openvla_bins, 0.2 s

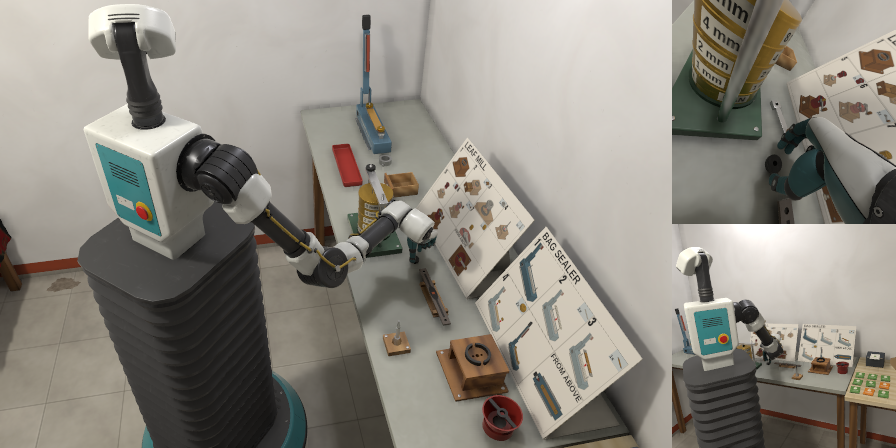R 239 88 1720, 0 76 65, 33 -61 72, 38, tips 15 20 125, 24 73 125, 7 74 125, -10 40 66, -22 39 59. Base. Camera 1215, 0 -76 -65

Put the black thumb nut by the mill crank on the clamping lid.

128 135 135 128 128 128 74 128 133 128 128 125 128 128 124 128 128 128 128 128 128 128 128 128 128
